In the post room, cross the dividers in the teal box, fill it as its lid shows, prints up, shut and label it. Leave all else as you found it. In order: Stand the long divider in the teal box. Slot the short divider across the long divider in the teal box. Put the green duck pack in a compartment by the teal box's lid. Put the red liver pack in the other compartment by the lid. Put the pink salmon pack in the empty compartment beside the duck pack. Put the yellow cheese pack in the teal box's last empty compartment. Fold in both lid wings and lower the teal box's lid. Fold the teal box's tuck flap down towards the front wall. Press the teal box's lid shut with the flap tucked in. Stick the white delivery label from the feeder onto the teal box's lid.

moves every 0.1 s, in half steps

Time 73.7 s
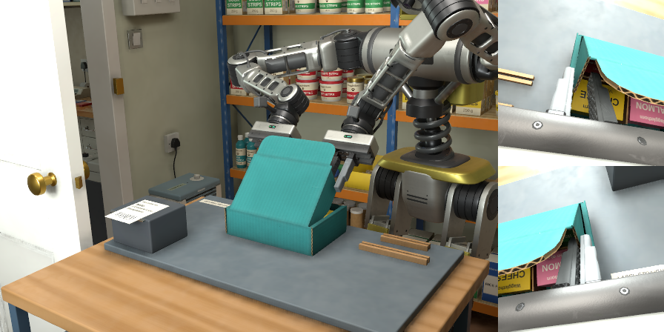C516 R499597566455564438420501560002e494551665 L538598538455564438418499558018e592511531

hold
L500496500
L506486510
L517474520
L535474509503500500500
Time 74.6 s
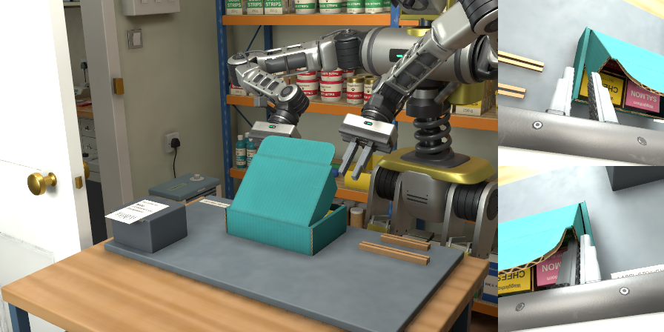C516 R499597566455564438420501560002e494551665 L547592539451571449419485557018e609509518

L503496503564504521500e621532432
L498492504564504521500
L497492505564502521500
L497492505565502523500e595540475
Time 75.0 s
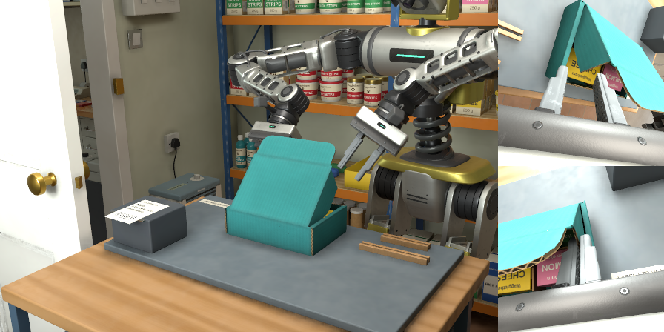C516 R499597566454564438420501560002e494551665 L547590539438578491426445539032e634517505

L497488505564504521500e579530487
L495486504553504518500e559530491
L495490504543502516500e540526494
L498492504537502513500e527516498
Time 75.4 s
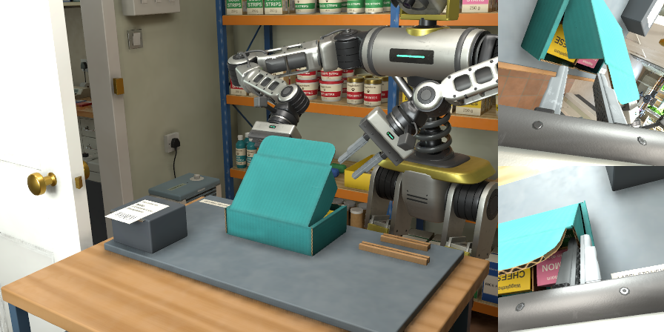C516 R499597566454564438420501560002e494551664 L546588540428566522435425514032e647523503

L498490504535502512500e524520497
L496490501532500512500e527546495
L497492500530500511500e537572494
L500494500529502509500e533580498
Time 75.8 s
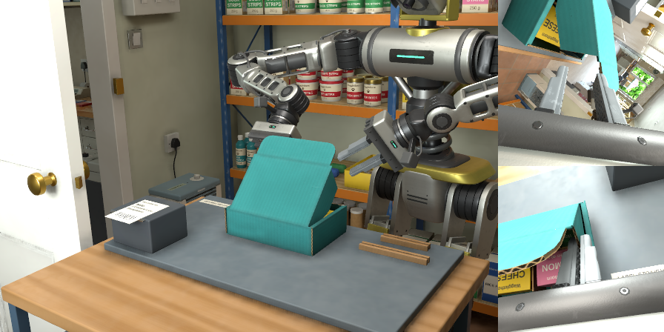C516 R499597566454564438420501560002e494551665 L546586540423553537442419495032e653533502

L500492503533504511500
L498488504542504514500e528582508
L497484503550502518500e522582513
L494480502555502521500e513586518
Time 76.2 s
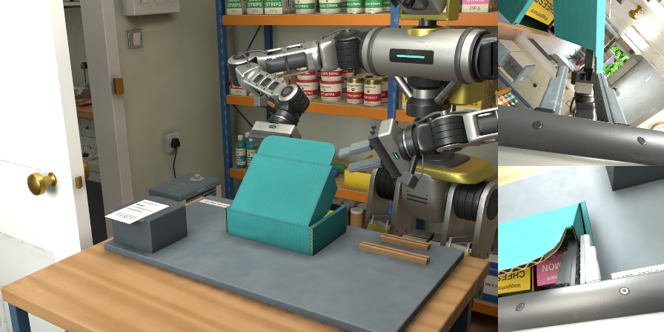C516 R499597566454564438420501560002e494551664 L545584541420532551449419471032e659550503

L493480504558502521500e504592523
L482482510550502518500e489578520
L472488516535502512500e475558514
R500502500 L466494522517500507500e470536508
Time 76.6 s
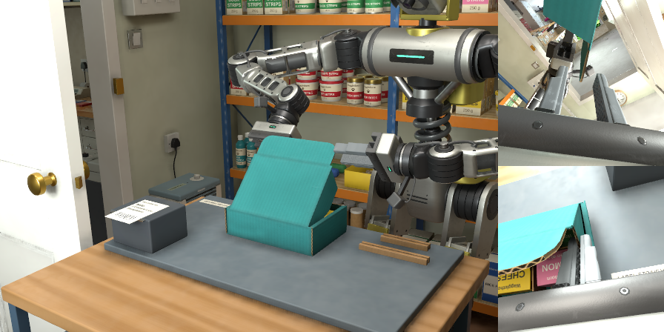C516 R499597566454564438420501560002e494551664 L543580542419504558457427446032e657566507

L469498522507500502500
L479500516
L489502509500500500468
hold
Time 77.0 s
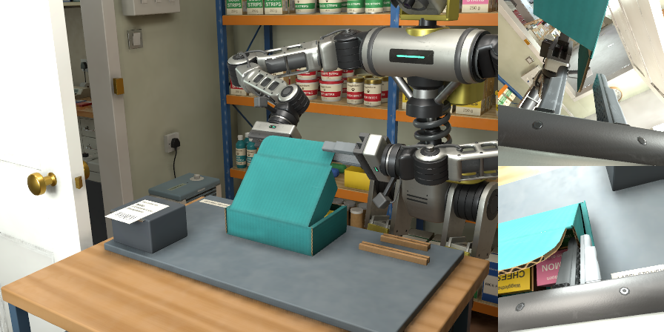C516 R499597566454564438420501560002e494551664 L537580546419500559459430442032e653569508

L498500501
hold
hold
hold
R500502500500500500516
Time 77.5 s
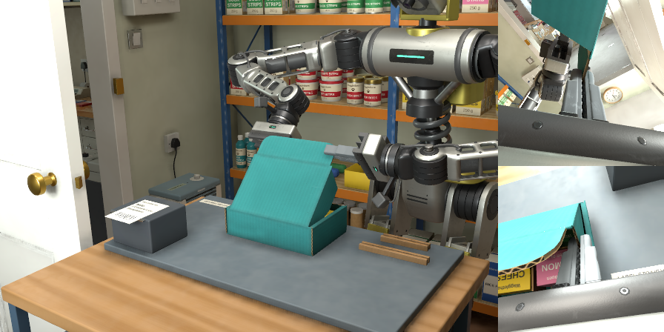C516 R499598566454564438420501560002e494551665 L537580546419500559459429443002e652569508

hold
hold
hold
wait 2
R503494503
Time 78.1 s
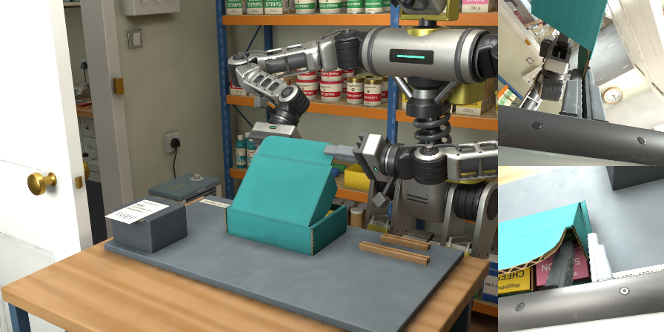C516 R499598566454564438420501560018e494551665 L537580546419500559458429443002e652569508

R509482513
R508472527
R489474539502498499500
R476478539509490498500
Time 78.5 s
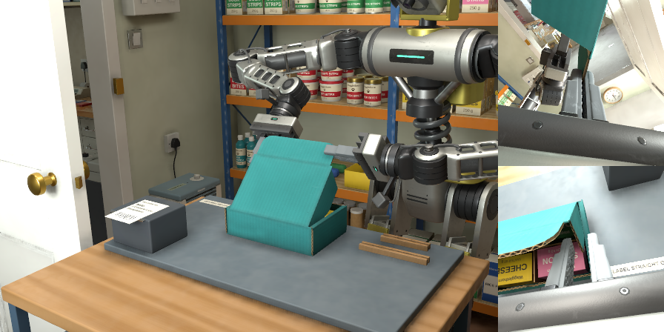C516 R500594570455564438420501560018e495549670 L537580546419500559458429443002e652569508

R475480529520472496500
R482478516530456492500 L500502500497500503500
R490476506536448490500 L501506502488500508500
R498474501537446491500 L502510506476500518500
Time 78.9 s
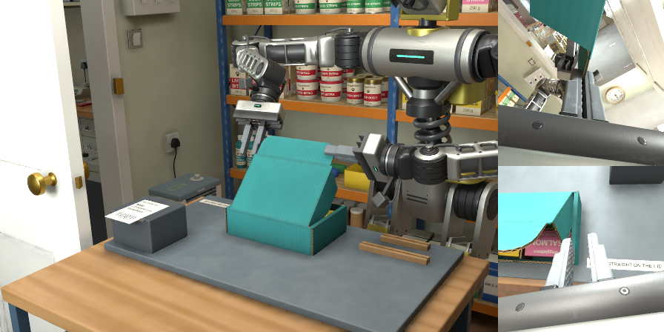C516 R495588576476578443406496535018e496541678 L537580547419500559460426446002e653569508

R506478498537444494500e491466465 L505518509463500527500
R512482495536442495540e489472451 L506522510451500535500
R516486488534442500540e489478438 L506526510443500541500
R524492482532442506540e491480428 L505530509439500545500
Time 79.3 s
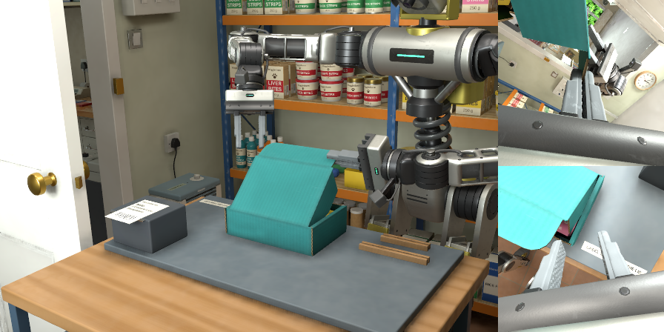C516 R496584575499592461400495493054e494535668 L539584549419500559480405474002e654574511

R536498471527440513540 L502532506437498547500
R539506466523440517540 L501532507436498545500
R539508463521442518517 L503532503436500545500
R541510459521442521500 L501534502437500547500
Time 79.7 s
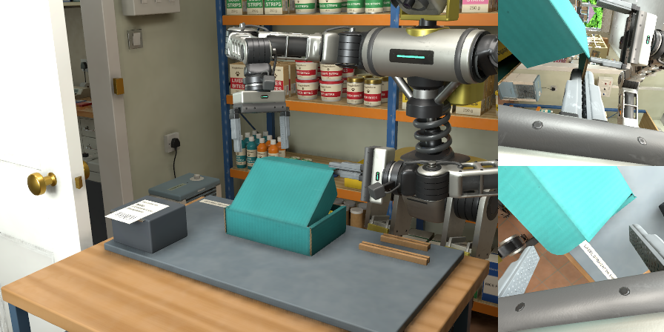C516 R503584569502597477412491454110e493532650 L539590550419501559509401514002e656582516

R549514452521440521500 L500534500437500547500
R556524449517448517500 L499532498440500544500
R565540446511466512500 L497528497445500540500
R563554453505484506500 L497524497452500534500
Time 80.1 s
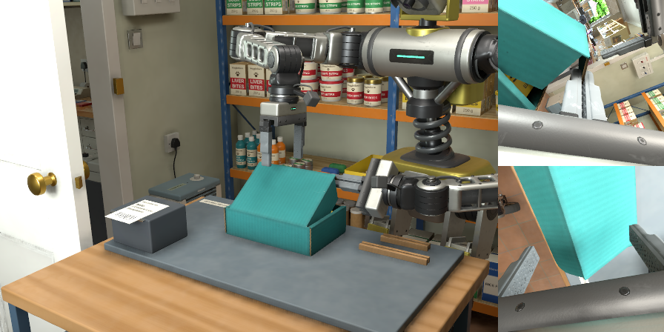C516 R516590557494599491440490421110e497531630 L539598550419500559542429557002e656590522

R543562470e517522453 L499518498464500526500
R518562487 L499510498478500517500
R505552496
R500538497500500500487 L500502500497500503500
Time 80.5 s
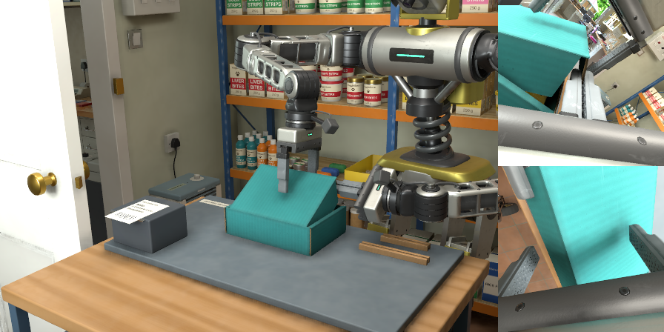C516 R522601552494599492441490420110e500536623 L539600550419500559550446568002e655593525

R495516494 L500500500
R493504492 L501500502500500500511
L501496502
L503496503
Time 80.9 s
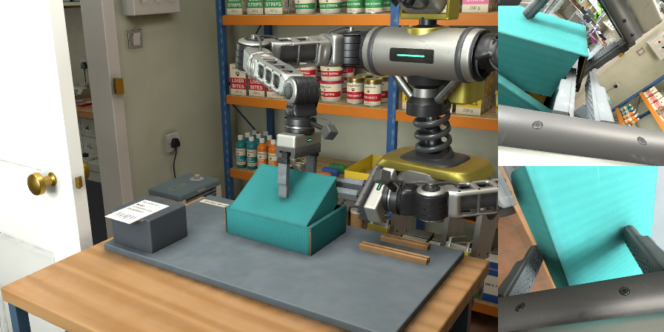C516 R521604551493599491441489420098e500537622 L539600550419500559550447569013e655592525

L501498502
L507500496
L524500482
L539500471
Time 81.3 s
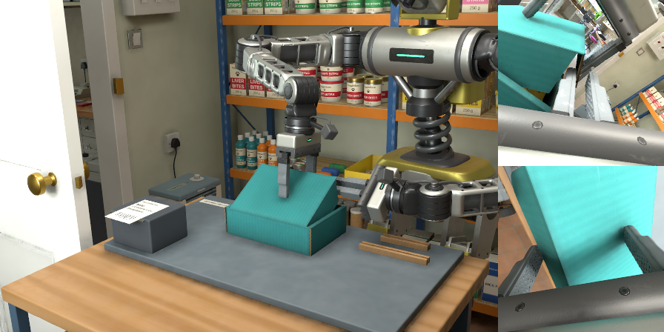C516 R521604551494599491441489420098e500537622 L542600549419500559550447569013e658592525

L546500468
L540500470
L525500480
L509502489497500503500
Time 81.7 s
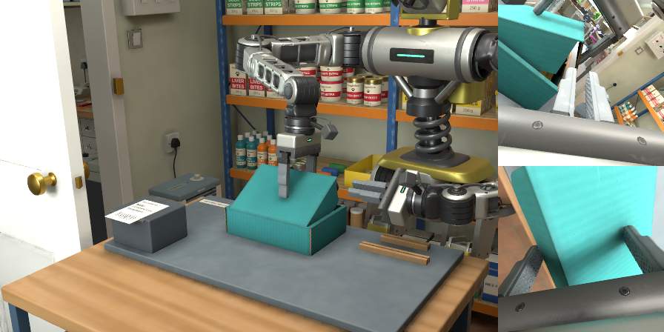C516 R521604551493599491442489420098e500537622 L550600543419500559549447569013e665589524

L496504490490500506500
L488508486479502510500
L482512479469502516500
L478514474462502520500
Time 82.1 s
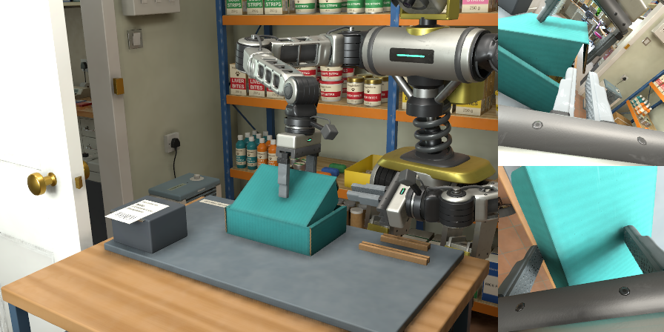C516 R521604551493599491442489420098e500537622 L549601541419502559553458574013e662590525

L475516471457502524500
L472516471457502524513
L470518481463500519500
L471520494475500511500
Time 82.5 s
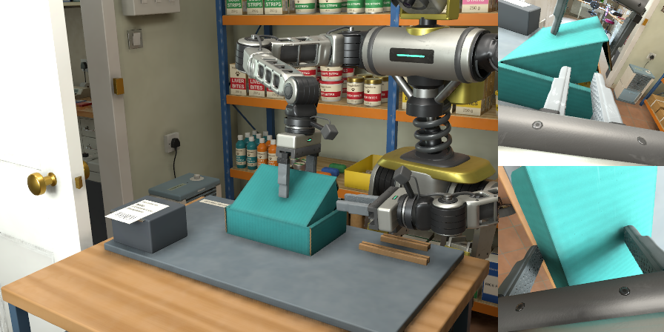C516 R521604551493599491442489420098e500537622 L542605535419506559559495581026e655593525

L477522504488500505500
L485520507
hold
hold
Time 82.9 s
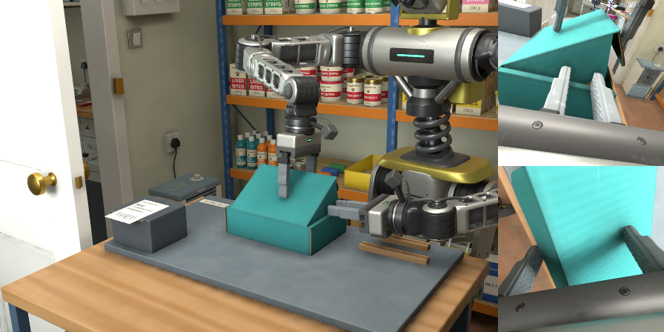C516 R521604551493599491442489420098e500537622 L539608536419507559559501581026e651594526

hold
R496504495502502499494
R493504492502506499488
R495506494
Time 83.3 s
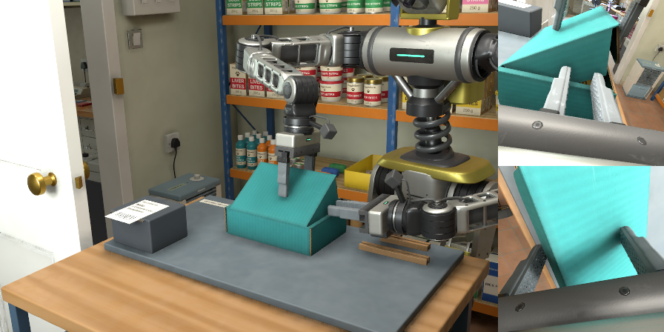C516 R520603550493599490440488421088e500537622 L539608536419507559559500581026e651594526

R495508497504502499490
hold
hold
R498514504
